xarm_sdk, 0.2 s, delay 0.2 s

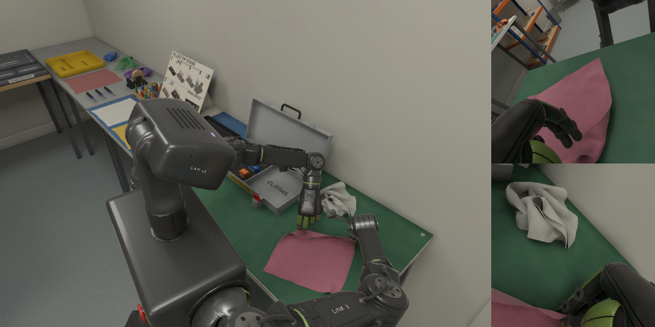R 620 24 25, -3 4 -100, 88 47 -1, 0, tips 17 44 124, 27 51 126, 6 45 125, -10 43 56, -22 42 51. L 505 165 54, 1 0 -100, 68 73 1, 34, tips 15 -22 124, 24 -72 125, 6 -71 125, -10 -40 66, -21 -39 59. Base. Camera -51 -407 937, 39 68 -62, 86 -52 -2
right.set_servo_cartesian([620.1, 24.1, 24.7, -179.7, -2.6, 118.0])
right.set_gripper_position(0)
right.move_thumb(17.3, 44.3, 124.2)
right.move_index(26.7, 50.5, 125.8)
right.move_middle(5.7, 44.6, 124.5)
right.move_ring(-9.8, 42.6, 55.7)
right.move_little(-21.8, 41.7, 50.9)
left.set_servo_cartesian([505.2, 165.3, 53.8, 179.6, 0.5, 137.0])
left.set_gripper_position(303)
left.move_thumb(14.8, -22.3, 124.1)
left.move_index(23.7, -71.5, 125.1)
left.move_middle(6.4, -71.4, 125.3)
left.move_ring(-9.8, -39.9, 65.9)
left.move_little(-21.4, -39.2, 59.3)
base.move(0.0, 0.0, 0.0)

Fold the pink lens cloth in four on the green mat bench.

right.set_servo_cartesian([620.0, 24.3, 24.5, -179.7, -2.6, 118.0])
right.move_thumb(19.2, 74.1, 107.8)
right.move_index(17.9, 32.9, 117.6)
right.move_middle(4.3, 33.1, 116.7)
right.move_ring(-10.2, 42.0, 56.2)
right.move_little(-21.2, 40.9, 51.8)
left.set_servo_cartesian([500.5, 167.6, 75.1, 179.9, 0.4, 149.7])
left.set_gripper_position(305)
left.move_thumb(14.9, -22.0, 124.1)
left.move_index(23.7, -71.7, 125.1)
left.move_ring(-9.9, -39.9, 66.0)
left.move_little(-21.2, -39.3, 59.4)
